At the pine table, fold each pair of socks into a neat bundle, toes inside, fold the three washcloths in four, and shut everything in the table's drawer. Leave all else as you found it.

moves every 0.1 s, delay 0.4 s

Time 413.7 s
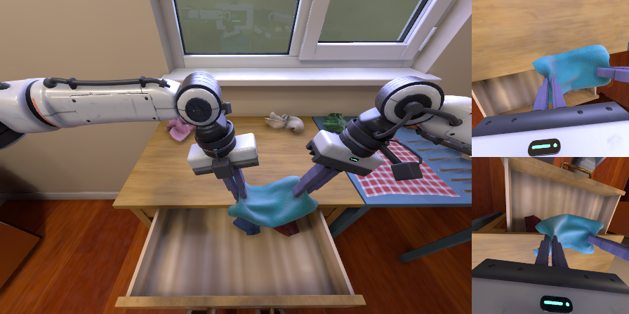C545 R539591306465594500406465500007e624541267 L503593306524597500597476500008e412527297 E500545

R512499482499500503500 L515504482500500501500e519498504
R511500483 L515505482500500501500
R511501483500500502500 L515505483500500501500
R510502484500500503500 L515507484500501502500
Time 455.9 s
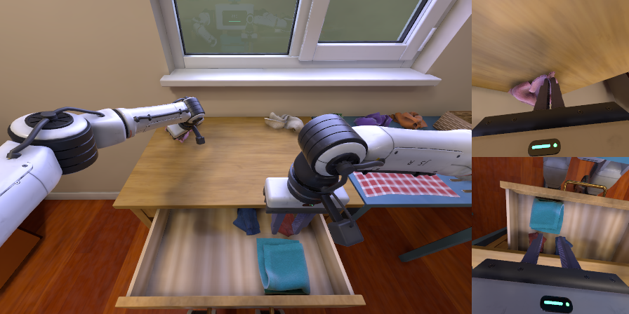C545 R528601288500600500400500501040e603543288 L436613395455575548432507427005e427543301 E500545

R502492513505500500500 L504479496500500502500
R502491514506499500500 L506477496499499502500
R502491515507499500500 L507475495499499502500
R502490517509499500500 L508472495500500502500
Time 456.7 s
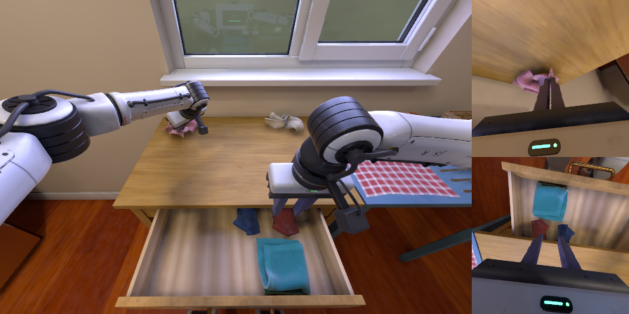C545 R530595298500599514400500499040e604539287 L439599391452575546433503426005e427536301 E500545

R501488522512498501500 L511464495500500503500
R501488522512498501500 L513463494500500503500
R501489522512497500500 L515462494500500502500e512480497
R500489523513497501500 L514462493501500502500e512479497
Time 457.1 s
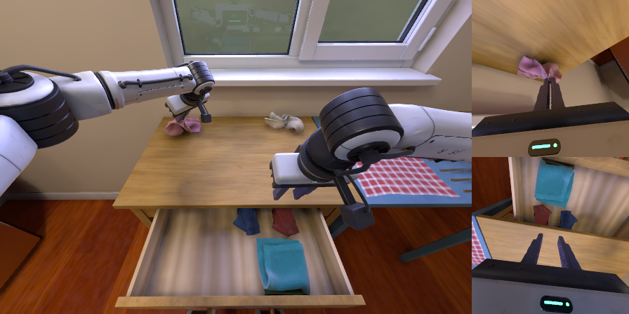C545 R530589306498595530400499496040e606537286 L443585389451573548432503427005e427528301 E500545

R499489523514496502500 L515462493501501502500e511481496
R499489523514495502500 L517460493501501502500e513482495
R498489523513494502500 L518459493501501502500e516481494
R498489522513494502500 L519460492501501501500
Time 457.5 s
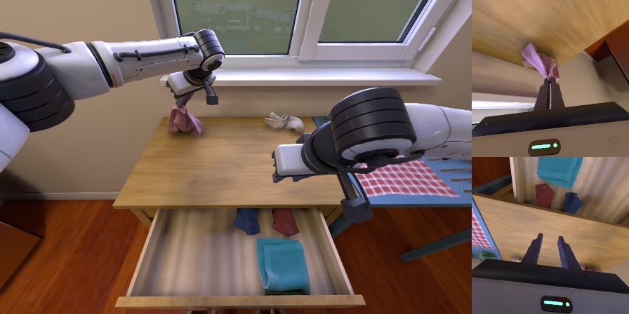C545 R531584316496588546400499492040e608535284 L450568386449571548432500427005e431520300 E500545

R498489522513494502500 L519461492501501501500
R498490521513494503500 L519463493501502501500
R498491520513495503500 L519465493
R497492519513495502500 L518469494501501501500
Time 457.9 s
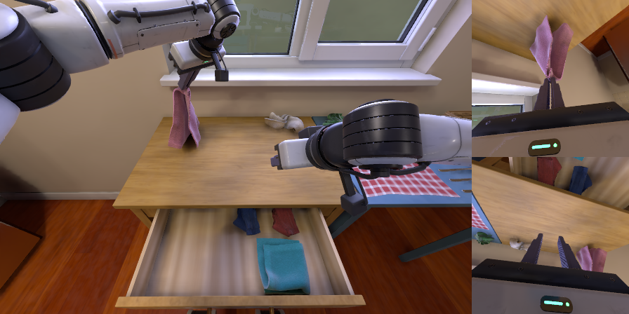C545 R530579327489577563401499484040e612536281 L457550383448569550431500428005e437512298 E500545

R497494517512495502503 L518474495501501502500
R497494516511495503500 L517479495501501502500
R496495514511494503508 L516482495501502501500
R493496512510494503500 L514485496
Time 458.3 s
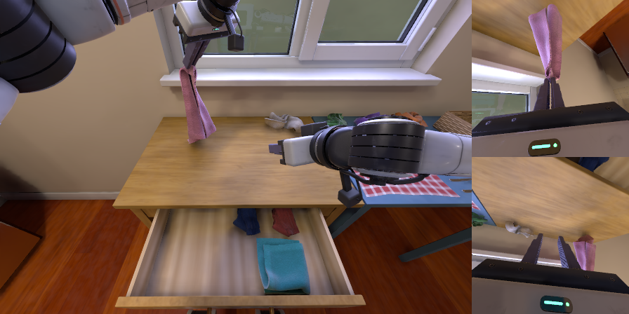C545 R529575336480563575403499475040e616539276 L466534380448568552429500429005e445505295 E500545

R491497511509495504503 L513488497501501501500
R490497510508496504500 L513491497501501501500
R488497507508495503503e498516498 L511492497501502501500
R481496502506494502500e493535499 L507495498
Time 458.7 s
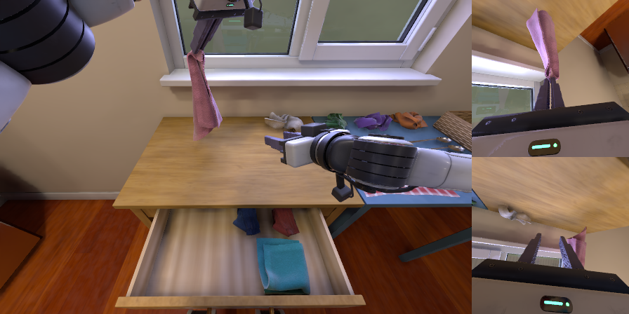C545 R527573343471548583406501467048e620543272 L473525377448567554428500431005e454502292 E500545

R482495500504495501500e486555496 L506497499
R496498503503499501500e483565486 L505498500
R511502506502502502500e486557478 L504498500
R511503504501502501500e493531484
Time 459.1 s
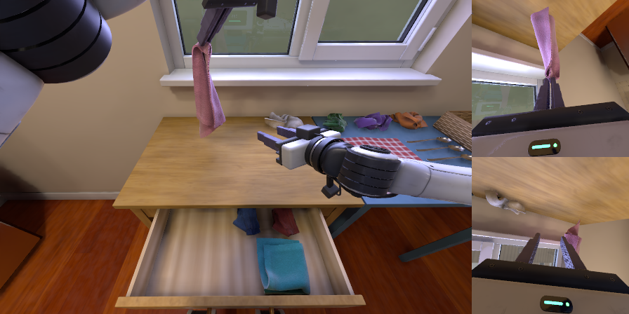C545 R522571346463537585408501460054e620548270 L478521376449565556426499433005e460500290 E500545

hold
R499500500 Le497503502
R495499500501499501500e487521495 L501499500
R497499502502499501500e477538488 L503499499
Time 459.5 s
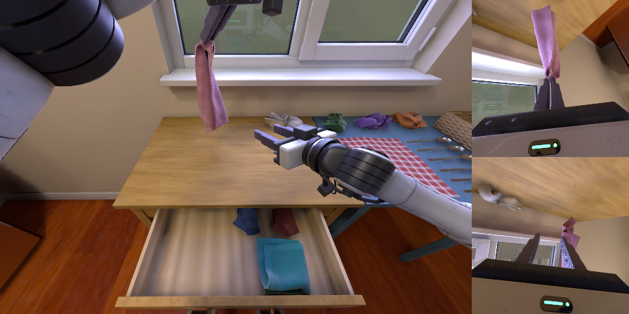C545 R521571348461533586409500459054e614572265 L480520376449565556426499433005e464500288 E500545

Re483528489
hold
R500500500
L500500500500501500500
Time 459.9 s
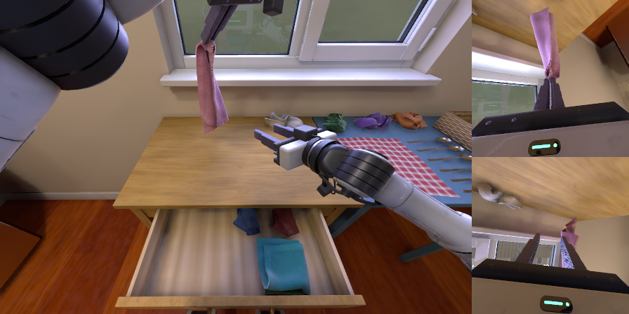C545 R521571348460532586409500458054e611578263 L480520376449565556426500433005e464501289 E500545

hold
hold
hold
hold
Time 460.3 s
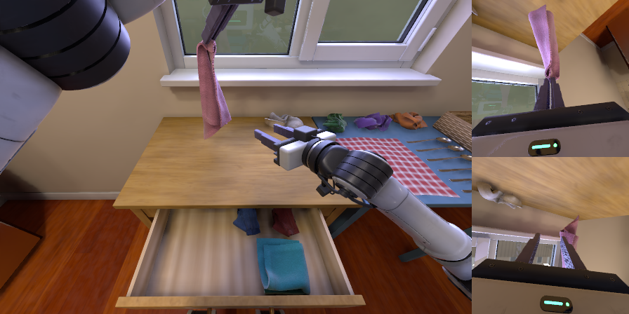C545 R521571348460531586409500458054e607585260 L481520375449565556426500433005e465501289 E500545

hold
L499499501
hold
hold
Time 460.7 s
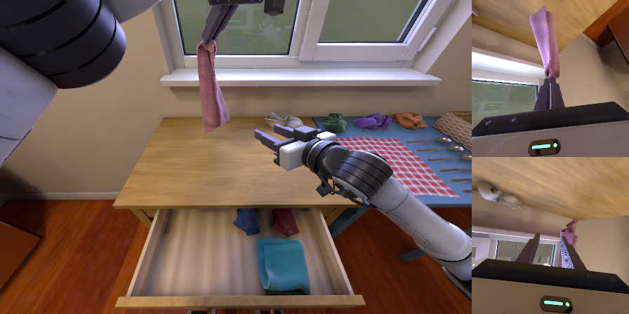C545 R521571348460531586409500458054e607585260 L481520375449565556426500433005e464501289 E500545

hold
hold
hold
hold
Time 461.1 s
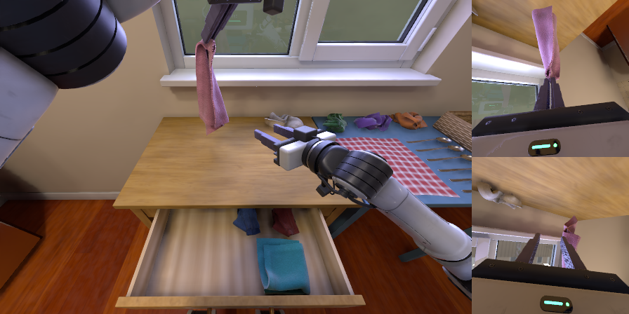C545 R521571348460531586409500458054e607585260 L480520376449565556426500433005e464501289 E500545

hold
hold
hold
hold
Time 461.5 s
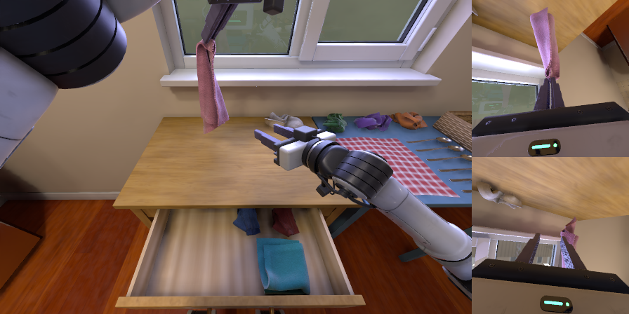C545 R521571348460531586409500458054e607585260 L480520376449565556426500433005e464501289 E500545

hold
hold
hold
hold
